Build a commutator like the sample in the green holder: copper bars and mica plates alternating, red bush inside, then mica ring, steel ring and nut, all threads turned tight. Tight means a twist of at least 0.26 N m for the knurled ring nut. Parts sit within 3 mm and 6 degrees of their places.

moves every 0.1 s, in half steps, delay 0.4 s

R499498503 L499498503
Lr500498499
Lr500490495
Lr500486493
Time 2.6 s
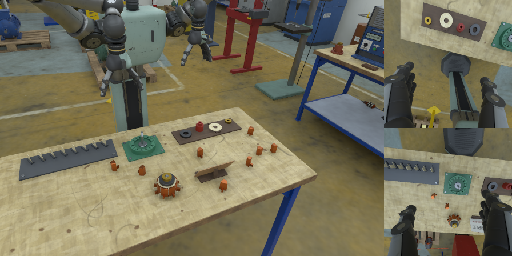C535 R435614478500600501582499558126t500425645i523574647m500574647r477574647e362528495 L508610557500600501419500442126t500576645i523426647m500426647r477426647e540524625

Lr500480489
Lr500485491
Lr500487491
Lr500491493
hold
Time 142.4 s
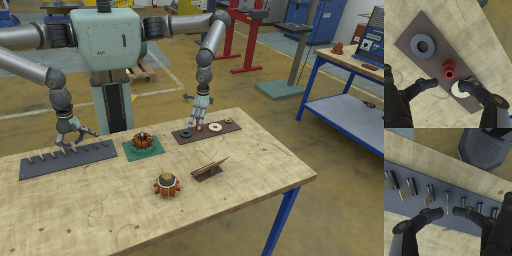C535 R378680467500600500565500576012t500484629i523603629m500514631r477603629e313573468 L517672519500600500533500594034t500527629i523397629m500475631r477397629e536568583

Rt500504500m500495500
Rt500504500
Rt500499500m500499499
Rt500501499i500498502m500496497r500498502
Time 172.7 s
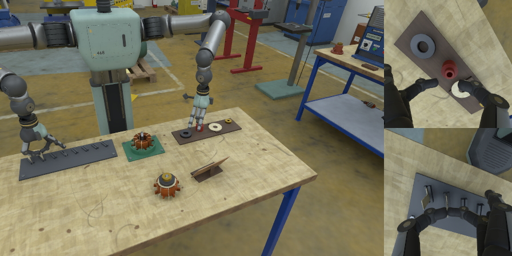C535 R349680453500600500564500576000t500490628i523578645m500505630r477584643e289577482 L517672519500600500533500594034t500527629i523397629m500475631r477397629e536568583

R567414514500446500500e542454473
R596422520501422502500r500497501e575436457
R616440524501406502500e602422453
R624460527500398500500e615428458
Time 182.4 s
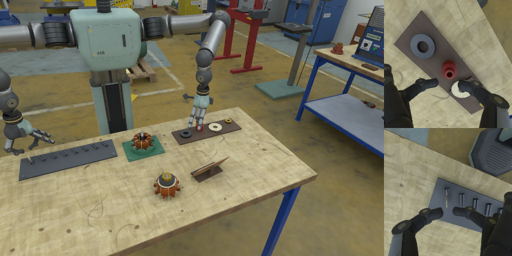C535 R339674448500600500564500577016t500482628i523602629m500516630r477595635e283577488 L517672519500600500533500594034t500527629i523397629m500475631r477397629e536568583

R501520502t500502500m500499500r500507494
R499518503t500505500m500495500
R501510502
R501504502m500495500
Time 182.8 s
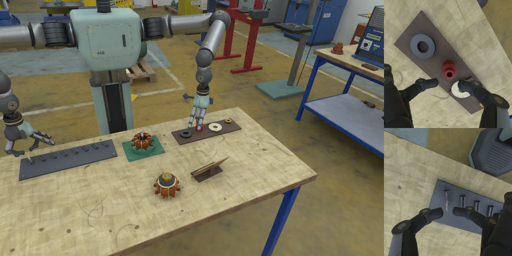C535 R339677448500600500564500576016t500482628i523602629m500516630r477595635e283578487 L517672519500600500533500594034t500527629i523397629m500475631r477397629e536568583

Rt500503500m500495500
Rt500503500m500495500
R499498503t500503500m500495500
Rt500504500m500496500
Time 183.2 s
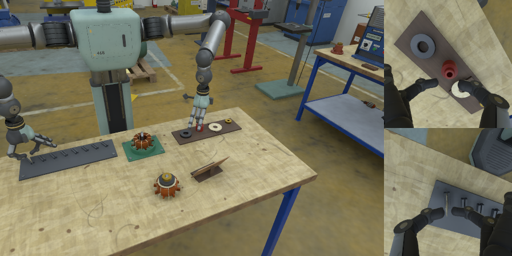C535 R339681448500600500564500577008t500486628i523602629m500512630r477600632e284578487 L517672519500600500533500594034t500527629i523397629m500475631r477397629e536568583

Rt500504500m500497500
Rt500500499m500498499
Rt500501498i500497503m500495496r500500499
Rt500502498i500494505m500494496r500496503
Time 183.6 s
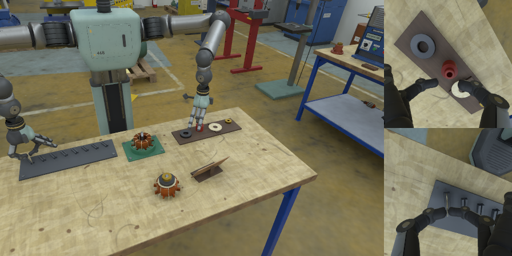C535 R339681448500600500564500577000t500489629i523602629m500507631r477600632e284578487 L517672519500600500533500594034t500527629i523397629m500475631r477397629e536568583

Ri500494505r500494505
Ri500494505r500494504
R499490503i500494505r500496503
R501476502i500493505r500497502
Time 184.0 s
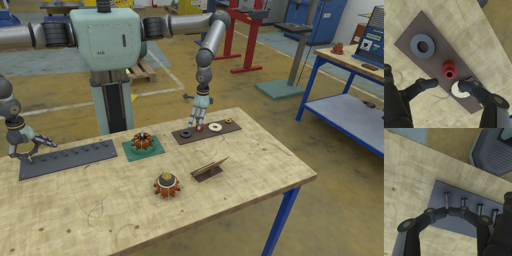C535 R339681448500600500564500577000t500490628i523601630m500505630r477599633e284578487 L517672519500600500533500594034t500527629i523397629m500475631r477397629e536568583

R504456503500496500500i500493504r500495503
R509436505500492500500i500493504r500497502
R525420510501476502500i500493504r500497502
R547414515501456502500i500493504r500497502
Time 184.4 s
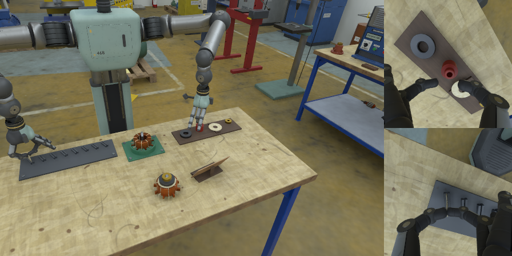C535 R339679448500600500564500576000t500490628i523594636m500505630r477591638e283578487 L517672519500600500533500594034t500527629i523397629m500475631r477397629e536568583

R574420520501432502500i500493504r500498501
R594430525500414500500i500494503e562436459
R606452531502402499500e580428455
R613470532503394501500i500497501r500499501
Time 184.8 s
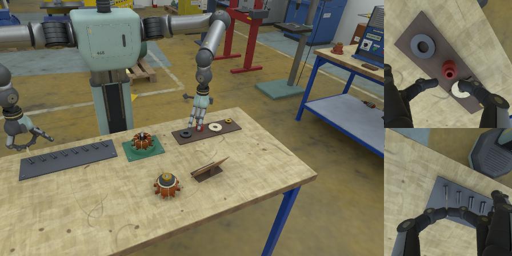C535 R343665450500600500553500585000t500490628i523586641m500505630r477587641e284574487 L517672519500600500533500594034t500527629i523397629m500475631r477397629e536568583

R617486535503390501500
R616496533502392499500e605464456
R613498532501392497500t500503498r500503498e608466466
R614498534501392497500e613472472
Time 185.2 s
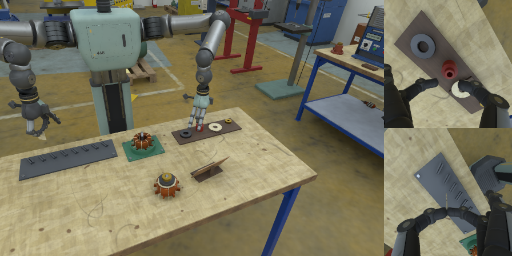C535 R364652455500600500489500599000t500490628i523579645m500505630r477586642e300560477 L517672519500600500533500594034t500527629i523397629m500475631r477397629e536568583

R616498533501392497500e617478479
R616498533502392499500e620480486
R616498533502392499500
R613498532501392497500
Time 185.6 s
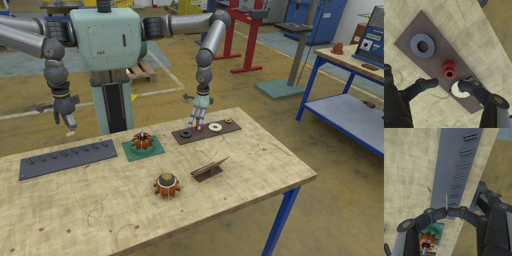C535 R389651462499600501419499559000t500490628i523578645m500505630r477586642e324552469 L517672519500600500533500594034t500527629i523397629m500475631r477397629e536568583

R615500531503390496500
R613498532504392498500
R613498532501392497500
R611498533501394497500
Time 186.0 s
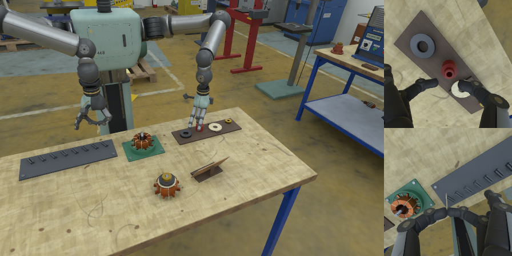C535 R412651468499600501400499492000t500490628i523578645m500505630r477586642e344549468 L518672519500600500533500594034t500527629i523397629m500475631r477397629e536568583

R601498529501404497500
R585500523501418497500
R561508517501438497500
R537518511499460498500
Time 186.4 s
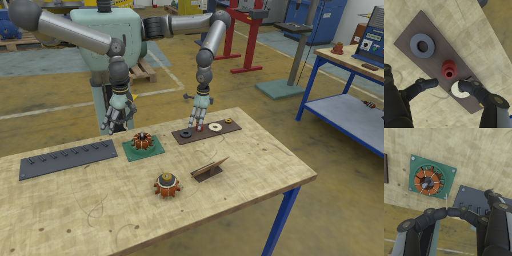C535 R441651476499600502447501415000t500490628i523578645m500505630r477586642e376547475 L518672519500600500533500594034t500527629i523397629m500475631r477397629e536568583

R516536506499480498500
R503548501499494498500
R498548501
R496538502
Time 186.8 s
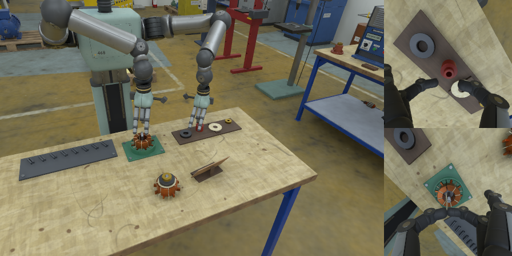C535 R458653481499600502499502400000t500490628i523578645m500505630r477586642e390547482 L518672519500600500533500594034t500527629i523397629m500475631r477397629e536568583

R496522502
R496508502
hold
hold
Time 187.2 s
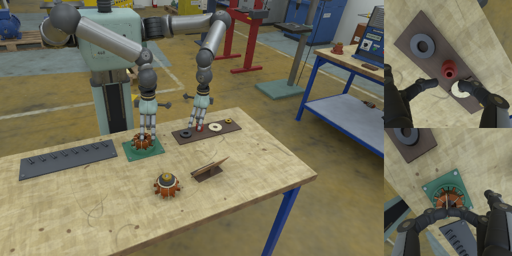C535 R460663482500600502505502400000t500490628i523578645m500505630r477586642e393553481 L517672519500600500533500594034t500527629i523397629m500475631r477397629e536568583

hold
hold
hold
R496498500
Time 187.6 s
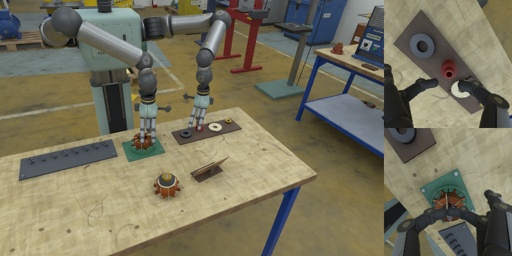C535 R460665482500600502505502400000t500490628i523578645m500505630r477586642e393554481 L518672519500600500533500594034t500527629i523397629m500475631r477397629e536568583

hold
R496498500
hold
hold
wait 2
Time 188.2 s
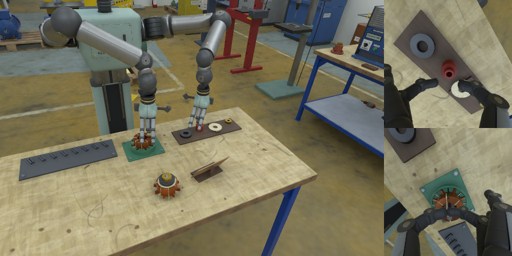C535 R459665481500600502505502400000t500490628i523578645m500505630r477586642e393554481 L518672519500600500533500594034t500527629i523397629m500475631r477397629e536568583

hold
R496500500
R496500497497500499500
R496504497
R497508499497500499500
R496516500
R496522502
R498526501
R498526501
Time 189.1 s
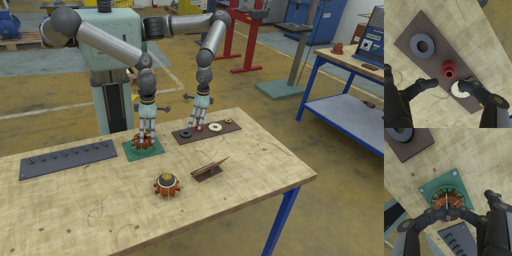C535 R459666481500600500505500400000t500490628i523578645m500505630r477586642e393554481 L518672519500600500533500594034t500527629i523397629m500475631r477397629e536568583

R496522502
R496518502
R498510501
R498504501
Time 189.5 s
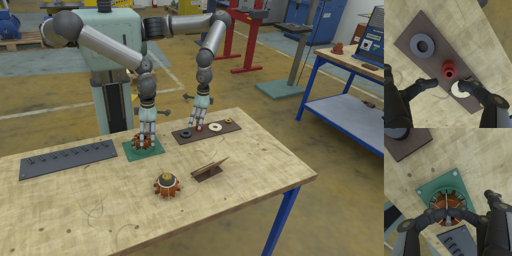C535 R459671481500600500505500400000t500490628i523578645m500505630r477586642e394558480 L518672519500600500533500594034t500527629i523397629m500475631r477397629e536568583

hold
hold
R496500500t500502499m500496498r500502499 L495502503
Rt500501500m500499500r500501500 L494506505
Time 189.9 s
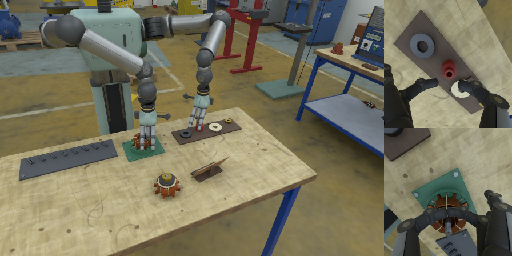C535 R459674481500600500505500400000t500490628i523578645m500505630r477586642e395560480 L518672519500600500533500594034t500527629i523397629m500475631r477397629e536568583

R496500502t500499500m500501500 L494514505
L495520504e501518493
Rt500499500 L496524502e504526494
R498494501t500499500m500501500 L498524501t500498500m500502500e502526490
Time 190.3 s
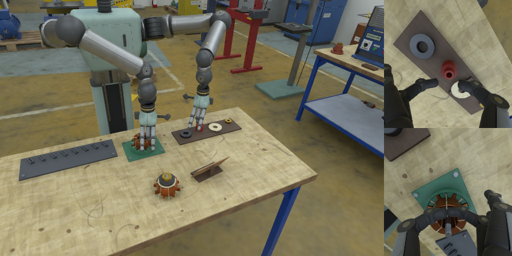C535 R459675481500600500505500400000t500490628i523578645m500505630r477587642e395560480 L517673519500600500533500594034t500527629i523397629m500475631r477397629e536568583

R498480501t500496500i500502499m500504500r500502499 L498518501t500495500m500505500
R496462502t500491501i500509495m500509500r500507495 L496514502m500505500
R496434500t500493500i500514492r500510493 Lm500505500
R493412499500502500500t500497500i500514492r500513490 Lt500497500m500505500
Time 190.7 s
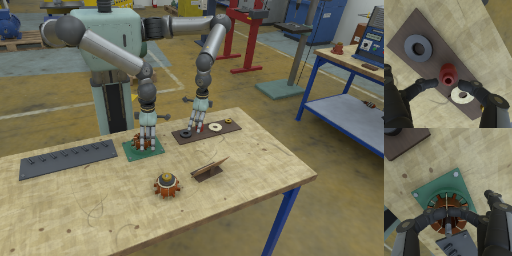C535 R459674481500600500505500400000t500489628i523578645m500507630r477585642e395560480 L517678520500600500533500594034t500527629i523397629m500476631r477397629e537572582

R483406488500506500500i500515490r500511491 Lt500497500
R469408473500512500500i500512492 Lt500497500
R449428449501520502500r500505496 Lt500501499
R429452432503528501500i500504496 Lt500499498i500502502m500505497r500502502
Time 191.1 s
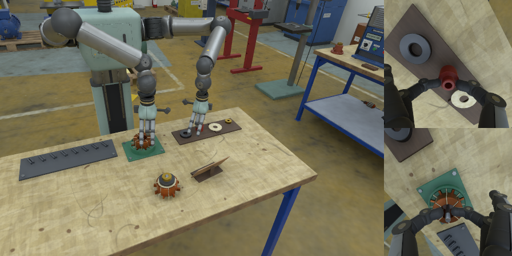C535 R459662480500600500504500400015t500482629i523589639m500515630r477594636e392551481 L517680520500600500533500594024t500522629i523397629m500481631r477397629e537573582

R415476417502536499500i500502498 Lt500497497i500506505m500509495r500506505
R406490408500538500500 Lt500495497m500510495
R400498404500540500500 L498498501i500506505m500508496r500506505
R404502407500540500500 Lt500494498i500506505m500509497r500506505
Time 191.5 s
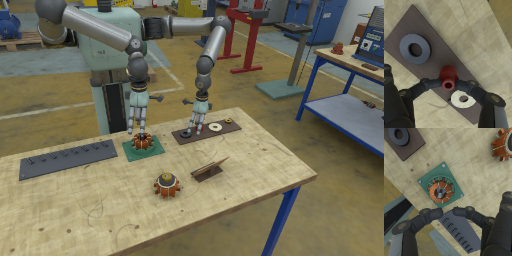C535 R449646470500600500490500401015t500483628i523601631m500515630r477603629e379542478 L517680520500600500533500594022t500522629i523397629m500483631r477397629e537573582

R406512408500538500500 Li500506505r500506505
R411520412500536500500 Li500507505r500507505
R425524427498530501500 Li500506504m500509496r500506504
R442524444498524501500
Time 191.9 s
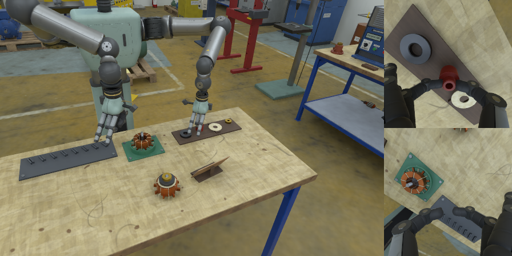C535 R428645449501600500461501408015t500483629i523603629m500515630r477603629e361543472 L517680520500600500533500594019t500521628i523404635m500485630r477404635e537573582

R464518466500514500500e488528488 Li500504502m500508496r500504502
R481510485500508500500e496524491 Lt500495498i500504502r500504502
R494504496e502514495 Li500504502r500504502
Li500505502r500505502
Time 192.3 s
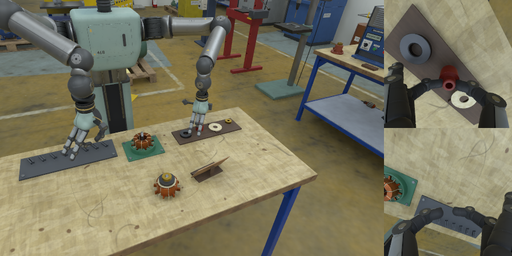C535 R412651432500600500440501420015t500483629i523603629m500515630r477603629e351548468 L517680520500600500533500594019t500521629i523411640m500485631r477411640e537574582

Li500505502m500507496r500505502
hold
Li500504502r500504502
hold
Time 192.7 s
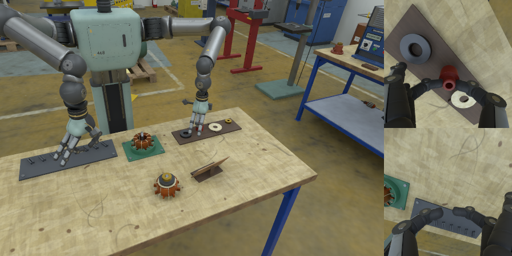C535 R410652430500600500438501422015t500483629i523603629m500515630r477603629e350551467 L517680520500600500533500594019t500521629i523418643m500485631r477418643e537574582

R496498502 L498492501
L496484502
L488466497
L473444486
L450426471
L425414459e477454444
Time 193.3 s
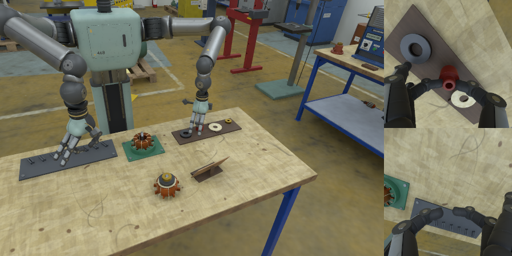C535 R410652430500600500438501422015t500483629i523603629m500515630r477603629e350551467 L517679520500600500533500594019t500521629i523422645m500485630r477422645e537573582

L401410448e465444424
L385416438e447428408
L378432432e433432399
L377450433e429452399
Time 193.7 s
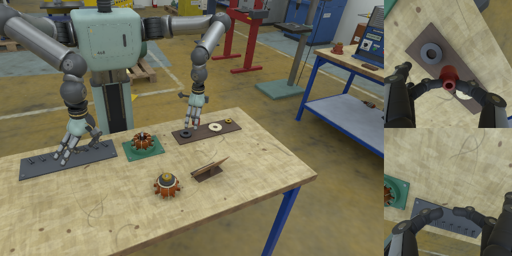C535 R410652430500600500438500422015t500483629i523603629m500515630r477603629e350551467 L507664514500600499533501594019t500521629i523423645m500485630r477423645e535566577

L379476434501500502500e426478398
L380498436e422498398
L386516439e423512406
L402526445e428520419
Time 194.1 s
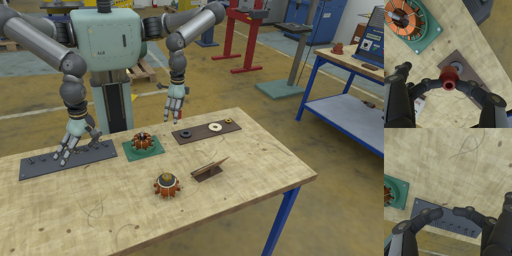C535 R410652430500600500438501422015t500483629i523603629m500515630r477603629e350551467 L482650499501600500533500594019t500521629i523423645m500485630r477422645e521553556

L422528458e438524437
L447522472e458520458
L472514487e479514479
L489506496e491508491
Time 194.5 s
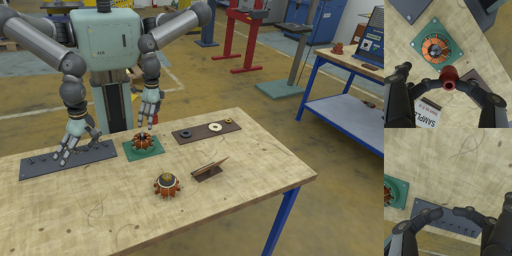C535 R410652430500600500438501422015t500483629i523603629m500515630r477603629e350551467 L458652485501600501533499594019t500521629i523423645m500485630r477422645e505554536

R502498504
hold
hold
hold
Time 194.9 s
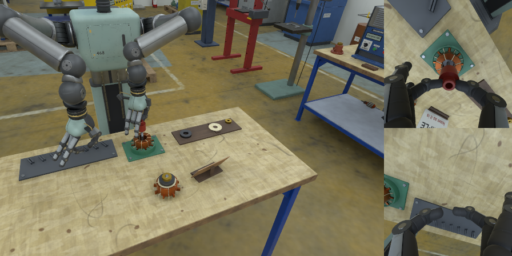C535 R410652430500600500438501422015t500483629i523603629m500515630r477603629e350551467 L450656481500600500533500594019t500521629i523423645m500485630r477422645e498557530

hold
hold
L503498505
hold
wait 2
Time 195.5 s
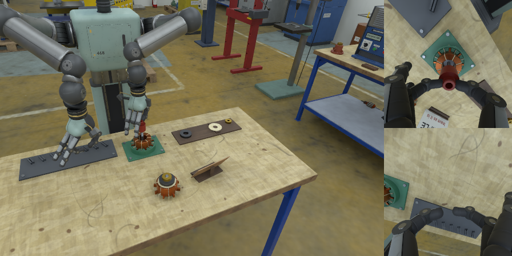C535 R410652430500600500438501422015t500483629i523603629m500515630r477603629e350551467 L450656481500600500533500594019t500521629i523423645m500485630r477422645e498557530

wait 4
L498500501497500499500
L498504501
L498506501499500498500
L501508502
L501510502
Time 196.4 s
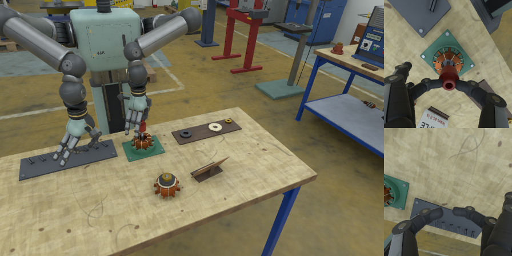C535 R410652430500600500438501422015t500483629i523603629m500515630r477603629e350551467 L451656481500600500533500594019t500521629i523423645m500485630r477423645e499557530

L501510502
L499508503
L499506503
L499504503
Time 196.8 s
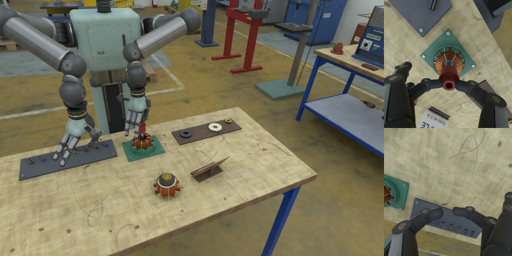C535 R410652430500600500438501422015t500483629i523603629m500515630r477603629e350551467 L451658481501600499533500594019t500521629i523423645m500485630r477422645e498558529

hold
hold
hold
L502500504
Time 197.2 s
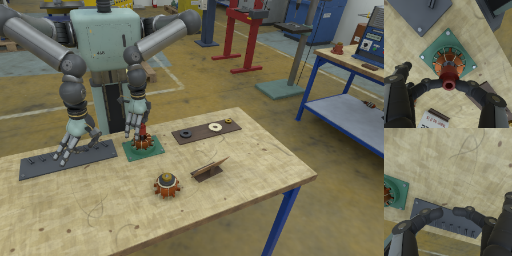C535 R410652430500600500438501422015t500483629i523603629m500515630r477603629e350551467 L451660481501600499533500594019t500521629i523423645m500485630r477422645e498559529

L501504502
L499510503
L499516503
L499522503m500508496
L499528503
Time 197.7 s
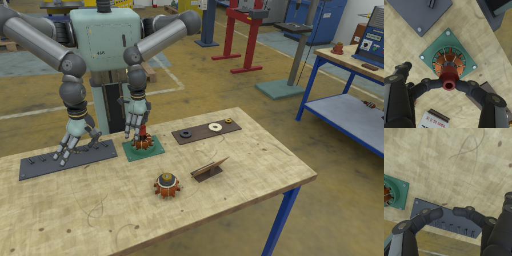C535 R410652430500600500438501422015t500483629i523603629m500515630r477603629e350551467 L451661481501600499533500594019t500521629i523423645m500485630r477423645e498559529

L502530504
L502530504
L499528503e494514492
L499524503
